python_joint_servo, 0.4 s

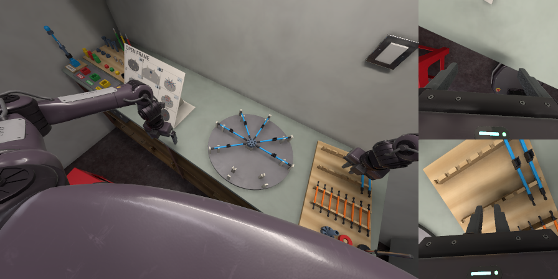R joints 92 68 -123 85 -50 -9 -35, 492 -483 856, 20 -15 -97, -61 -79 0, 20. L joints 59 62 -83 94 -70 -15 118, 436 332 829, 0 0 -100, 0 -100 0, 110. Torso joints 788. Base. Camera 120 17 1483, 49 13 -86, 26 -96 0
right.servo_j([1.600, 1.195, -2.150, 1.492, -0.872, -0.156, -0.615])
right.gripper.move(0.020)
left.servo_j([1.033, 1.083, -1.447, 1.632, -1.221, -0.264, 2.057])
left.gripper.move(0.110)
torso.move(0.788)
base.move(0.000, 0.000, 0.000)

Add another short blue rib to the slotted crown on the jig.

right.servo_j([1.501, 1.245, -2.141, 1.212, -0.714, 0.107, -1.230])
left.servo_j([1.022, 1.079, -1.437, 1.625, -1.221, -0.267, 2.051])
torso.move(0.790)
